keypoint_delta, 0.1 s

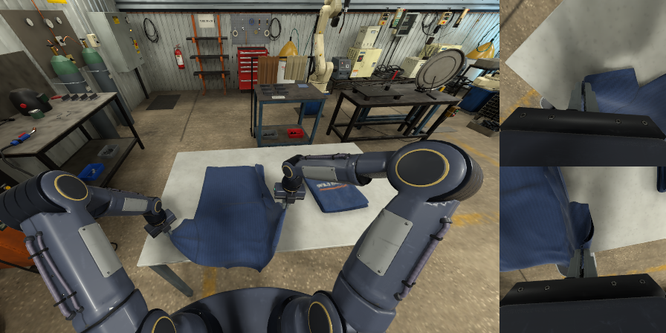R 151 599 403, 0 100 1, 100 0 -4, 4. L -377 753 354, 0 100 0, 60 0 80, 4. Base. Camera 1607, 0 68 73, 100 0 0

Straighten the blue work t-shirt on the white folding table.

R500500500495500500504500499 L499501499502500504497500496 B500500500
